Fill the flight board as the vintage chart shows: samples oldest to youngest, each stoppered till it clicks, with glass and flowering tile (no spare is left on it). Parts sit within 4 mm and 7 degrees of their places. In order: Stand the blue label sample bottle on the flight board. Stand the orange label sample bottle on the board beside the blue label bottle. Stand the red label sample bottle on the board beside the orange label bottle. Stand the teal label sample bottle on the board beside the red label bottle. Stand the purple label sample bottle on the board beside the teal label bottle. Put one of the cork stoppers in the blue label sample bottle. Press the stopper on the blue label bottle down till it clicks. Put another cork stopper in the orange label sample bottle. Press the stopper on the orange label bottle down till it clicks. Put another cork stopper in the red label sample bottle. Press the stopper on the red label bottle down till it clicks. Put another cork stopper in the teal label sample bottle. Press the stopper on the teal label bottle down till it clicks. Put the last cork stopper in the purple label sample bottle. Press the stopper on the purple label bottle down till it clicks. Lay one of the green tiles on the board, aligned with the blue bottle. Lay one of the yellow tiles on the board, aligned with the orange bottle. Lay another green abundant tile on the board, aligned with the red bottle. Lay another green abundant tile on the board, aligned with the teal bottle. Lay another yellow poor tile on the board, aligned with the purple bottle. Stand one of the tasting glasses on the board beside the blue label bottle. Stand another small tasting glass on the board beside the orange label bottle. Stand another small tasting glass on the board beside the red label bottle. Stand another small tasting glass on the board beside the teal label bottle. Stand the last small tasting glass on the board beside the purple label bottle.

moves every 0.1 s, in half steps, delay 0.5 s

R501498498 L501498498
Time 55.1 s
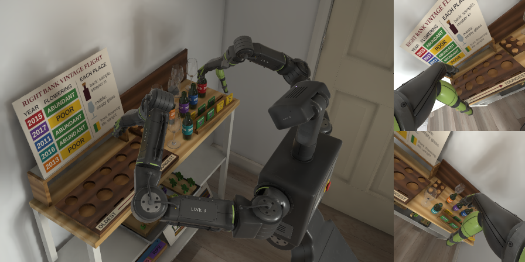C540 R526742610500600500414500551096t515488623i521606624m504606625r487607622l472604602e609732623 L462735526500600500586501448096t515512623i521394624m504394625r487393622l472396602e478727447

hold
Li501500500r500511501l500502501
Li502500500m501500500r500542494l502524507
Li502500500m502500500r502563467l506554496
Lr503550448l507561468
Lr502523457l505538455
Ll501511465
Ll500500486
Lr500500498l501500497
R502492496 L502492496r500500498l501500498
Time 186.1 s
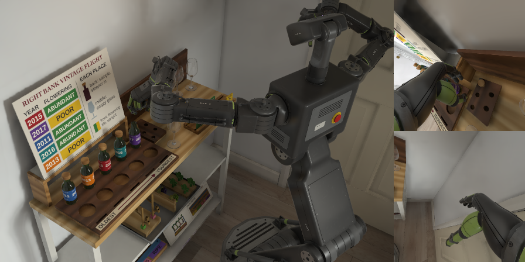C540 R626728687500600500465500594096t515488623i521606624m504606625r487607622l472604602e702717666 L454778616498600499593502536036t515479625i524427626m507428625r490460566l478461559e484722551

L499504497
L501498498
hold
hold
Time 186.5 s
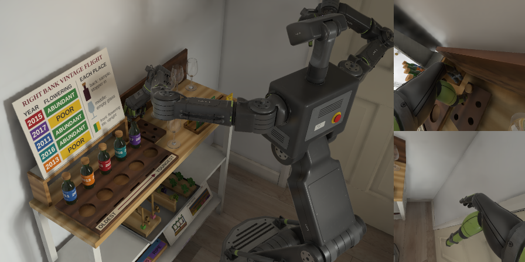C540 R626728687500600500465500594096t515488623i521606624m504606625r487607622l472604602e702717666 L448792621498600499593503537036t515479625i524427626m507428625r490460566l478461559e485727556

L501504498
L501512498
L501518498
L499522497
L499522497
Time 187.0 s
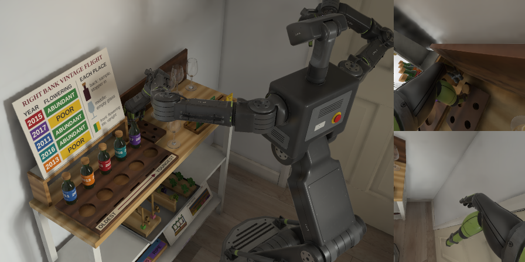C540 R626728687500600500465500594096t515488623i521606624m504606625r487607622l472604602e702717666 L447793621497600499593503537036t515479625i524427626m507428625r490460566l478461559e485728556

L501518498t500493500i500507500m500506500
L501510498i500513500m500512500
L502506496t500493500i500509500
Lt500494500i500507500
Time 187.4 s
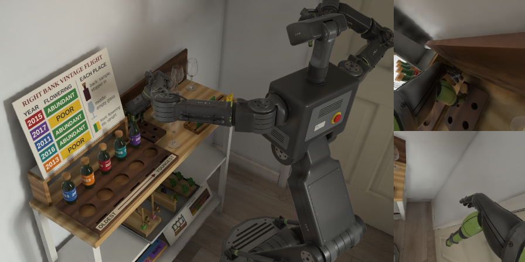C540 R626728687500600500465500594096t515488623i521606624m504606625r487607622l472604602e702717666 L447798621497600499593503537036t515479625i524427626m507428625r490460566l478461559e485730557

Lt501492498i499502499m499502498
Lt501486496i499505498m499504497r500500498l501500498
Lt502481494i498508497m499508496r500500497
L501500498t501485495i499507497m500507497l501500497
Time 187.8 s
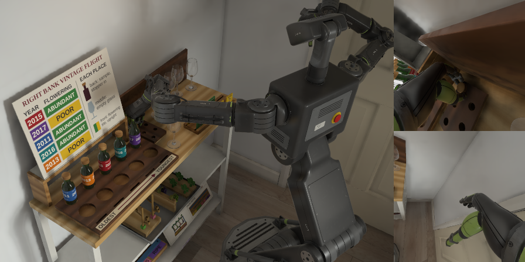C540 R626728687500600500465500593096t515488623i521606624m504606625r487607622l472604602e702717666 L447801621497600499593503537022t515474625i524437626m507436626r490460566l478461559e485731557

Lt501488497i499506498m500506498r500500497
Lr500500497l501500497
hold
L501496498r500500497l500500498
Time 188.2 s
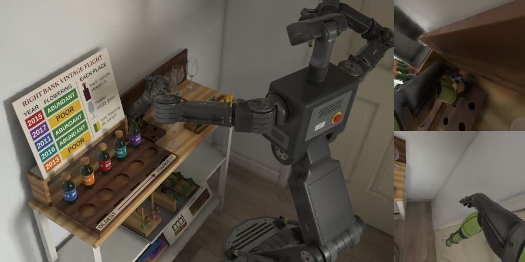C540 R626728687500600500465500594096t515488623i521606624m504606625r487607622l472604602e702717666 L447801620497600499593503537020t515472624i524437626m506435625r491460564l479461558e485731557

L501482498l500500498
L503464499
L513446495r499499498l500499498e496470490
L524432490499504502500
L533418484499508502500
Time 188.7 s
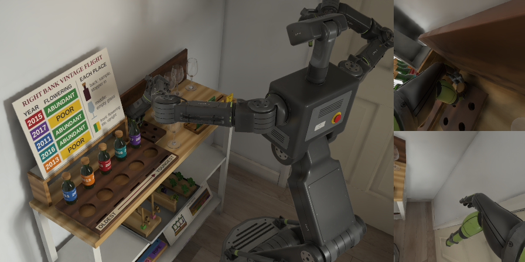C540 R626728687500600500465500594096t515488623i521606624m504606625r487607622l472604602e702717666 L447801620497600499593503537021t515472624i524437625m506435625r491460560l480461555e485731557

L536410476497512503500t501486496m500507497r500499499l500499499
L527404466496520505500t501485496i499507498
L516404457495528507500t501483495i498508498m500508497r500498499l500499499
L501414451494532508500e501466425
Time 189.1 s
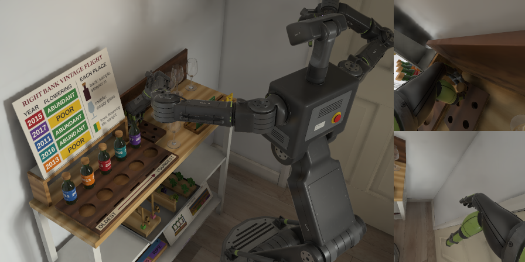C540 R626728687500600500465500593096t515488623i521606624m504606625r487607622l472604602e702717666 L449792620497600499593503537021t515472624i524437625m506435625r490460558l479460552e484726554

L489428450493534510500
L485446448493534510500t501486496i499507498m500507497
L487466449494534508500t501484495i499508497m500508497
L490482446494534508500t501486496i499507498m500507497
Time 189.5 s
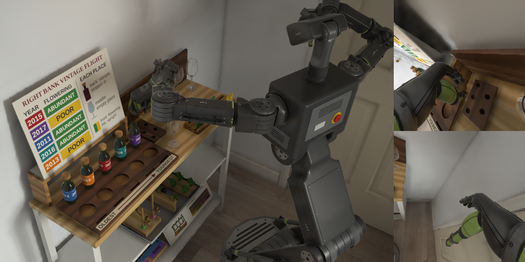C540 R627728687500600500465500594096t515488623i521606624m504606625r487607622l472604602e702717666 L455773614493600498597507525020t515472624i524437625m506435625r490459557l478459551e483719542

L495496444494532508500t501484495m499508497
L501506452497524507500t502483495i499508498
L505510467498514506500t501488497i499505498m500506498
L505506483t501489497
